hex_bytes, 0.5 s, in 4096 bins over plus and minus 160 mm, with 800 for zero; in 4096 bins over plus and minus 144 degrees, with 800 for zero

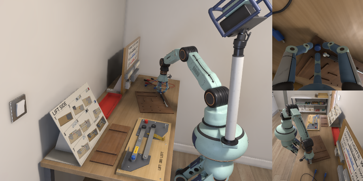R 286 753 1899, 0 100 -1, 14 -1 -99, 32, tips 0 -24 147, 21 12 147, -21 12 147. Base. Camera 784, 3 38 93, 100 -9 0

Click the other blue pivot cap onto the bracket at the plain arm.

7FF800841800800800D478008598007BA7DA7FE84D7D8801800800800
